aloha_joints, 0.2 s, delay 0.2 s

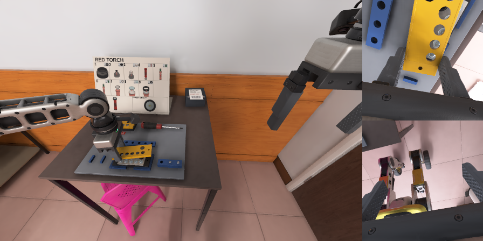R joints 129 57 -92 123 -55 103 -110, 301 -205 314, 0 0 -100, 0 -100 0, 110. L joints 84 60 -94 115 83 -83 -24, 391 246 67, 0 0 -100, -98 -18 0, 49. Torso joints 380. Base. Camera 124 5 462, 75 5 -66, 6 -100 0
[1.464, 1.052, -1.644, 2.013, 1.453, -1.441, -0.424, 0.45, 2.249, 0.994, -1.609, 2.149, -0.960, 1.801, -1.921, 1.00, 0.380, 0.000, 0.000, 0.000]

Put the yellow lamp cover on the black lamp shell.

[1.455, 1.078, -1.668, 2.033, 1.431, -1.417, -0.592, 0.36, 2.249, 0.993, -1.608, 2.148, -0.960, 1.802, -1.920, 1.00, 0.379, 0.000, 0.000, 0.000]
